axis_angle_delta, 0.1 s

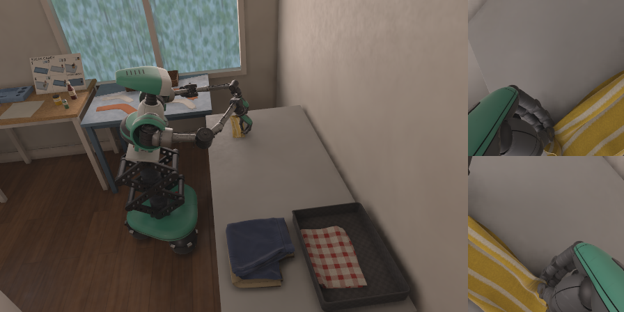R 611 50 31, -33 -2 -94, 94 8 -33, 0, tips 16 47 121, 20 60 126, 4 56 125, -13 50 122, -27 52 109. L 622 252 27, -34 4 -94, -94 8 34, 0, tips 17 -48 121, 20 -61 126, 4 -53 123, -12 -52 122, -28 -54 109. Base. Camera 423 -1640 1173, 5 78 -62, 99 -12 -6

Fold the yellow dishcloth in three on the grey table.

right position: -0.1 -0.1 0.1; rotation: 0.48 -0.88 0.00 0.5; thumb: 0.2 1.9 -0.9; index: 0.0 -1.8 -0.8; middle: 0.1 -0.7 -0.4; ring: 0.0 0.0 0.0; little: 0.0 0.0 0.0
left position: 0.0 0.0 0.0; thumb: 0.2 -1.9 -1.0; index: -0.1 1.9 -0.7; middle: 0.1 0.4 -0.2; ring: 0.0 0.0 0.0; little: 0.0 0.0 0.0
base: 0.0 0.0 0.0
